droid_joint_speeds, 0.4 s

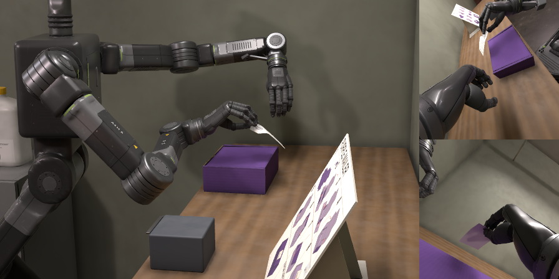R joints 44 11 -79 103 -62 -81 83, 505 49 1027, 94 1 -34, 34 1 94, 0, tips 16 42 123, 23 52 125, 5 53 125, -12 49 121, -28 51 109. L joints 85 34 -69 37 110 -94 -85, 586 298 1012, 0 -1 -100, 1 100 -1, 34, tips 15 -22 124, 21 -71 125, 4 -71 125, -12 -72 122, -27 -74 109. Torso joints 320. Base. Camera 410 -1761 1398, -1 97 -22, 100 1 -2

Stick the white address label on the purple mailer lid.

[-0.05, -0.17, -0.02, -0.10, -0.10, -0.18, -0.10, 1.00, 0.000, 0.000, 0.000, 0.000, 0.000, 0.000, 0.000, 0.000, 0.000, 0.000, 0.000, 0.000, 0.000, 0.000, 0.000, -0.08, 0.10, 0.03, 0.35, 0.02, 0.08, 0.18, 0.65, 0.000, 0.000, 0.000, 0.000, 0.000, 0.000, 0.000, 0.000, 0.000, 0.000, 0.000, 0.000, 0.000, 0.000, 0.000, 0.000, 0.000, 0.000, 0.000]
